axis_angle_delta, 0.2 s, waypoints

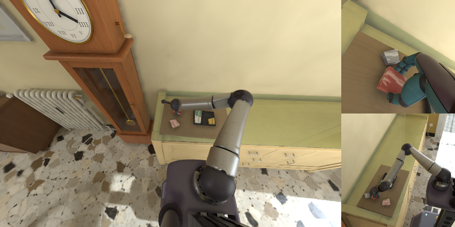R 596 128 55, 0 0 -100, 96 -29 0, 48, tips 15 13 124, 24 77 125, 7 76 125, -10 41 57, -22 41 52. Base. Camera 16 158 821, 58 3 -82, 5 -100 0

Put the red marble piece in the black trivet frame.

position: -0.4 -4.2 2.0; rotation: -0.01 0.01 -1.00 11.2; gripper: 3.4; thumb: 0.1 1.6 -0.2; index: 0.0 -0.7 -0.1; middle: 0.0 -0.9 -0.2; ring: 0.0 0.0 0.0; little: 0.0 0.0 0.0
base: 0.0 0.0 0.0
